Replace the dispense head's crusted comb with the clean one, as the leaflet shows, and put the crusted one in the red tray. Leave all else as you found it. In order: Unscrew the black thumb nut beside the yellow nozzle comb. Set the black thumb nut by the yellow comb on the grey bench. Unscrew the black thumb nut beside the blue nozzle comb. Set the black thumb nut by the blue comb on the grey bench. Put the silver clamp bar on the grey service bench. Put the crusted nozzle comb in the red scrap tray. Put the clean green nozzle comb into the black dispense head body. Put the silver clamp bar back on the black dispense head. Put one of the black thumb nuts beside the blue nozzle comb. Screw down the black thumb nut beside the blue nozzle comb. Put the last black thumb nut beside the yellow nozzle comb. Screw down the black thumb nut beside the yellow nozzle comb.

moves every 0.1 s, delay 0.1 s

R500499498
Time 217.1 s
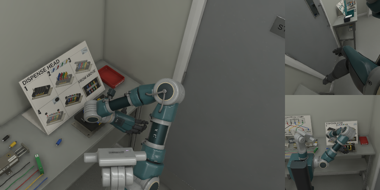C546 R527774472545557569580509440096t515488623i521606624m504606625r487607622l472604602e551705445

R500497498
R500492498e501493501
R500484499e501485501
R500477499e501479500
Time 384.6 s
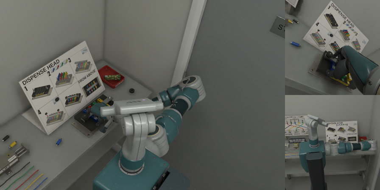C546 R480812493473594521426466558030t515516625i513580625m506543574r490540566l478539559e585741488

hold
Ri502495500
R501500493i502496500
R501500491
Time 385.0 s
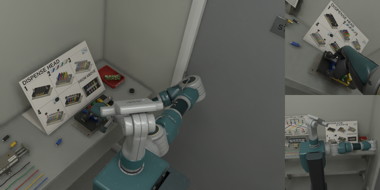C546 R480812492473594521426466558029t515516625i514577625m506543574r490540566l478539559e585741487

R501500490i502497500
R499500489
R497500489i502499500
R496500490i501501501
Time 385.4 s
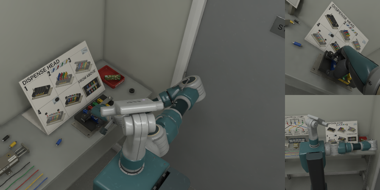C546 R480812490473594521426466558027t515516625i516573625m506543574r490540566l478539559e584741488

R496500491i501503501
R496500492i500505501
R495500493i500506500
R495499494i500506500
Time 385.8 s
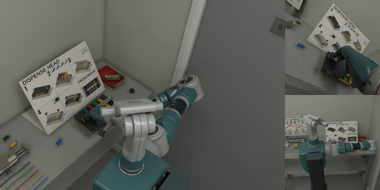C546 R479812487473594520426466558027t515516625i516573625m506543574r490540566l478539559e582742489

R494499495i500507500
R494499497
R493500498i499507500
R493500499i499508500
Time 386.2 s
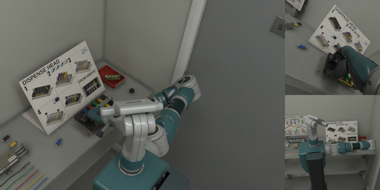C546 R476812486473594520426466558027t515516625i516574625m506543574r490540566l478539559e580743490

R493500500
R494499501i498509501
R494499502
R494499503
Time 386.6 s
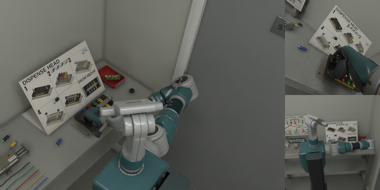C546 R474812486473594520426466557030t515516625i515579626m506543574r490540566l478539559e577744491

R495499505
R497499505
R497499505i499503499
R498499505i499502499
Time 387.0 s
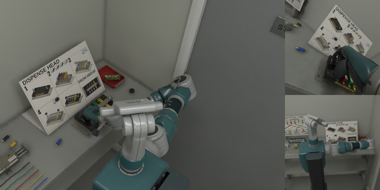C546 R472812488473594520426466558031t515516625i515581626m506543574r490540566l478539559e576744492

R499499505i499500499
R501499505
R501499504i499497500
R502499504i500497500
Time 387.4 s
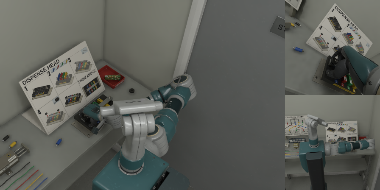C546 R471812490473594520426466558031t515516625i514582625m506543574r490540566l478539559e577744492

R503499504i500496500
R504500505i500496500
R504500505i500495500
R505500504
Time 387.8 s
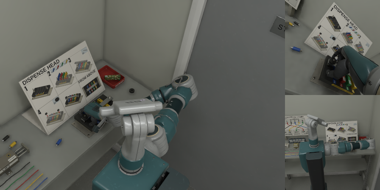C546 R472812493473594520426466558031t515516625i515581625m506543574r490540566l478539559e578743491

R506499502i500495500
R507499501i499494500
R507500500
R507500499i500493500
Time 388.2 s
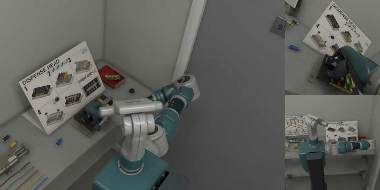C546 R474812494473594520426466558031t515516625i514580626m506543574r490540566l478539559e580742490

R507500497i501493500
R507499496i501492499
R507499495
R506500494i502492499
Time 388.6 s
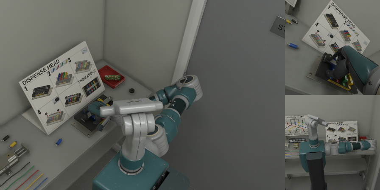C546 R477812495473594521426466558030t515516625i514578625m506543574r490540566l478539559e583742489

R505500492
R504500491
R503499490
R502499489
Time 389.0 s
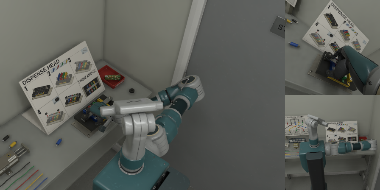C546 R479812493473594521426466559029t515516625i514576625m506543574r490540566l478539559e584741488

R500500489i502495500
R499500489i502496500
R497500489
R496500488i503497500
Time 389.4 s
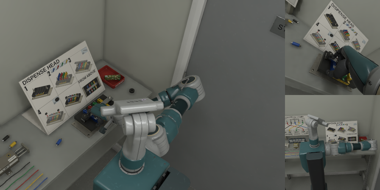C546 R480812491473594521427466559028t515516625i514575625m506543574r490540566l478539559e584741488

R494500487i503498500
R492500487i503499500
R491499488i504501501
R490499490i503504501
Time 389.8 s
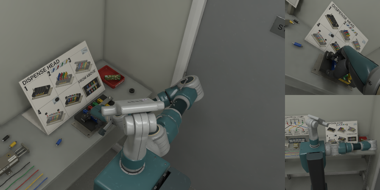C546 R478812488473594521427466559026t515516625i516571625m506543574r490540566l478539559e582742489

R503501505501501499500i502505501 B500500499
R507501508i500508501
Ri500510501
Ri498510501
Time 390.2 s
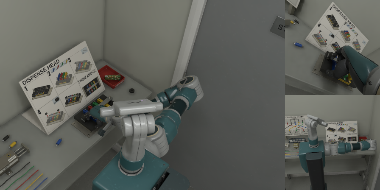C546 R479812489473594521427466559026t515516625i518572625m506543574r490540566l478539559e583742488

Ri498510501
R499500501500501500500i497511500
R501495499500500500500t500501499i498511500
R504486496i498511500
R507476499500499500500i497511500
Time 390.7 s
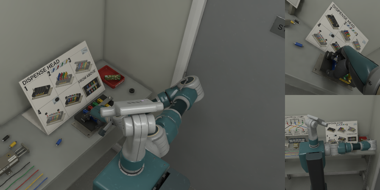C546 R480811489474594521427466559027t515517624i517576625m506543574r490540566l478539559e585741487

R510470508500499498500
R516474523500500495500i499496500
R523485537501501493500t500500501i500493500
R527495546501501492500i501493500
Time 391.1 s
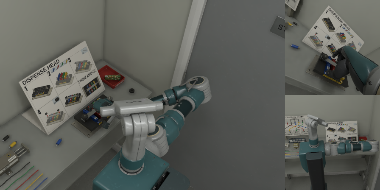C546 R485801495478595521425469559030t515517624i514582626m506543574r490540566l478539559e594735481

R529499549501501491500
R529499549501501491500
R528499549502502491500e509495492
R528499549502502491500
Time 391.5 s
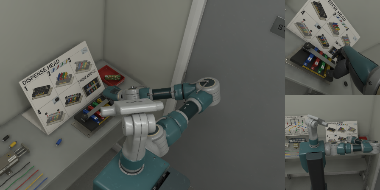C546 R498801516490597522423478559028t515517625i515577626m506543574r490540566l478539559e599731476

R528498549502501491500
R529499548501501490500
R528499548501501490500
R528499548502501491500
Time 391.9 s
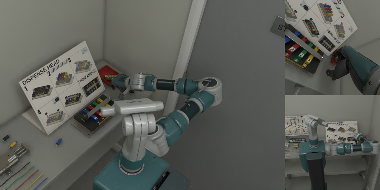C546 R510801536503597524421488561028t515517625i515577626m506543574r490540566l478539559e599730477

R528499549502501491500
R527505547502501491500
R525515543502501491500
R520527533501501493500
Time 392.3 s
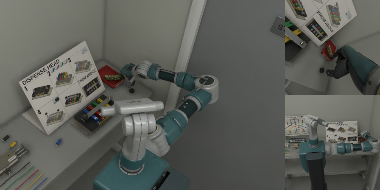C546 R522802557516595525421497561028t515517625i515577626m506543574r490540566l478539559e594732481

R511536518
R504537505501500499500
R500528499
R500516498
